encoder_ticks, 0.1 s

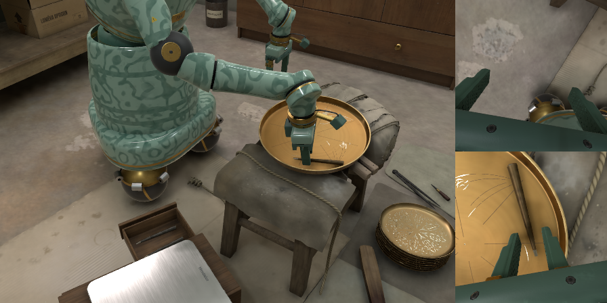R joints 59 9 -45 60 57 -79 35, 626 -88 364, 12 21 -97, 31 -94 -17, 30. L joints 6 39 -23 112 50 -88 58, 346 295 349, 0 0 -100, 0 -100 0, 110. Torso joints 25. Camera 874 -867 991, -42 67 -61, 84 54 0
2724,2152,1534,2735,2702,1150,2452,30,2119,2496,1783,3318,2612,1050,2713,110,25

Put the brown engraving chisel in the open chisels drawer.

2725,2147,1533,2719,2697,1164,2442,30,2119,2496,1783,3318,2612,1050,2713,110,25
